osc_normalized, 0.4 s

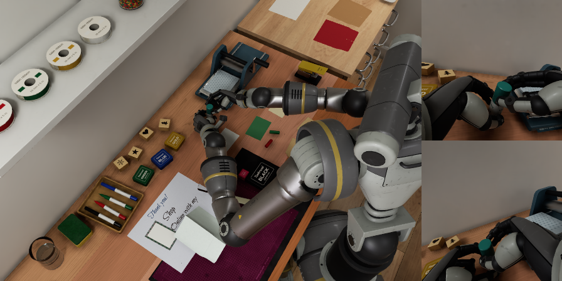R 619 361 81, -16 79 -59, 98 20 0, 27, tips 13 19 104, 20 60 105, 5 58 105, -8 34 56, -18 33 50. L 614 369 41, 65 -51 -57, -62 -78 0, 27, tips 13 -20 105, 20 -59 105, 5 -59 105, -8 -34 56, -18 -33 50. Camera -279 543 1267, 54 -11 -84, -21 -98 -1

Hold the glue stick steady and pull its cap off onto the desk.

[0.000, 0.000, 0.000, 0.000, 0.000, 0.000, 0.45, -0.006, -0.002, 0.001, 0.000, -0.025, 0.006, 0.006, 0.000, 0.002, 0.000, 0.000, 0.000, 0.000, 0.000, 0.000, 0.000, 0.000, 0.000, 0.000, 0.000, 0.000, 0.79, 0.000, -0.001, -0.002, 0.001, 0.002, -0.005, 0.003, 0.018, 0.001, 0.000, 0.000, 0.000, 0.000, 0.000, 0.000]
